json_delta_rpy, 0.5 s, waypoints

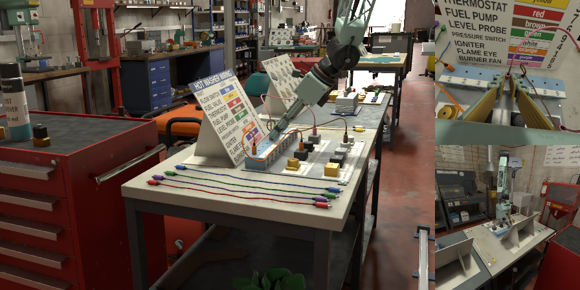R 646 -411 937, 62 -3 -78, -1 -100 3, 14. Base. Camera 231 980 1315, 40 -87 -28, -91 -41 -3

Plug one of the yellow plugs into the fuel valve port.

{"arm": {"position": {"x": 0.0, "y": -0.1, "z": 0.3}, "rotation": {"roll": 0.4, "pitch": 0.5, "yaw": 0.3}, "grip": 0.15}, "base": {"forward": 0.0, "left": -0.2, "turn_left": 0.0}}
